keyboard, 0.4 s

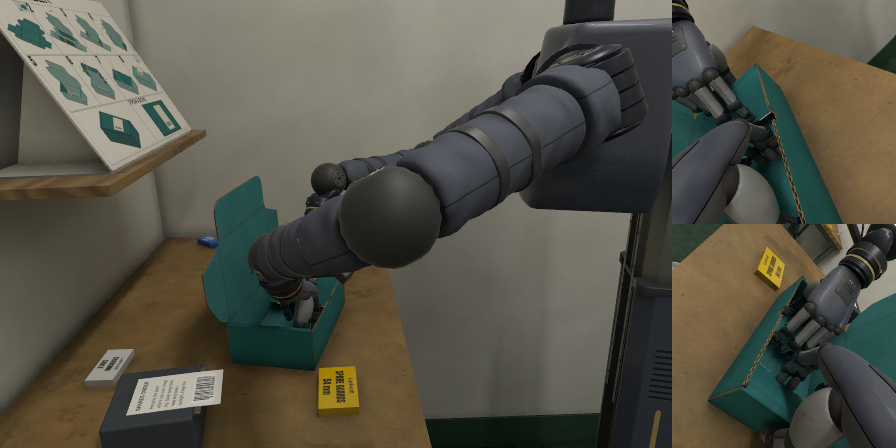R -68 441 943, -17 99 4, -23 0 -97, 49, tips 15 15 125, 24 79 125, 6 79 125, -10 40 64, -21 39 58. L -72 471 802, -1 100 1, -18 1 -98, 71, tips 16 -2 124, 21 -87 125, 4 -89 125, -12 -90 122, -28 -92 108. Base. Camera 487, -1 31 95, 100 4 0

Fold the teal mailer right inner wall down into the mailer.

R> d2 w5 i4 j8 x19 thumb 0 8 -1 index -1 -6 -1 middle 0 -6 -1 ring 0 1 -2 little 0 0 -1 L> x2
